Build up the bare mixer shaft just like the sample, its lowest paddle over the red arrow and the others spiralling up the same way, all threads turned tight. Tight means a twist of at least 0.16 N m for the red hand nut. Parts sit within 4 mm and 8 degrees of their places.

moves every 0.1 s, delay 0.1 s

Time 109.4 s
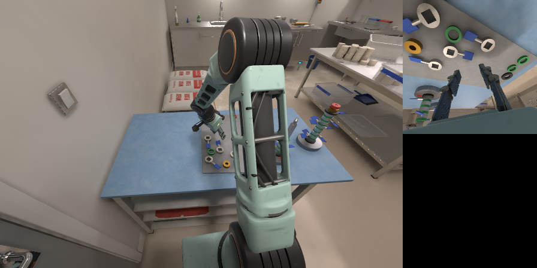C545 R522644395534589530432501573053e520520315

R469511511499494502500
R481507507500496502500
R492502503
hold
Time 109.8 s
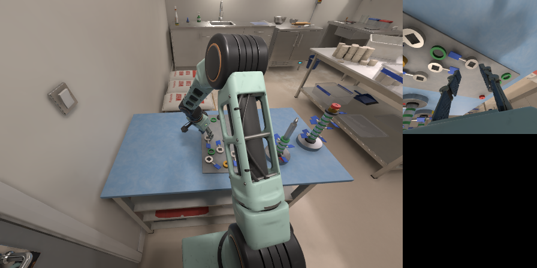C545 R508649399529591531426501567053e516525321

R500500500
hold
hold
hold
R501504502
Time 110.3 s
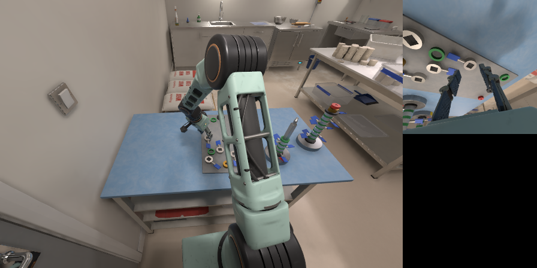C545 R507649399528591531425500567053e516525321

R503509504e503506507
R505515506500499500500
R506519507
R505518506
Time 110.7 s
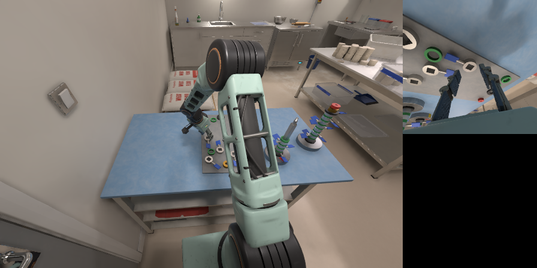C545 R509654401528591532425500566053e517528323

R503512505500500500500
R503509503
R502507502
R501504501
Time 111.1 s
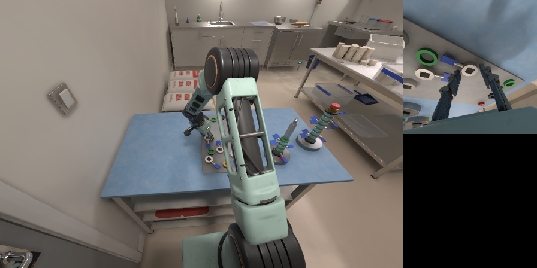C545 R510660403528591531425500566053e516532327

hold
hold
R500500500500500500482
hold
hold
